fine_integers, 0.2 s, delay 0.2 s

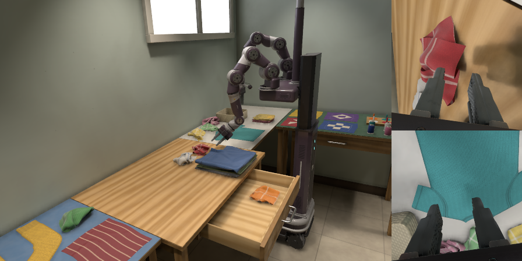R 354 -24 1013, 0 0 -100, -2 100 0, 41. L 354 389 837, 64 33 -69, -70 -12 -71, 33. Base. Camera -476 1810 1485, 54 -78 -32, -83 -55 -7
35382,-2449,101262,-255,31407,27,4113,35431,38893,83735,-18860,14480,-4368,3294,0,0,0

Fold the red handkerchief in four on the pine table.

35404,-2439,101251,-254,31410,15,4113,35998,39245,82333,-19405,13070,-6018,3294,2,3,0
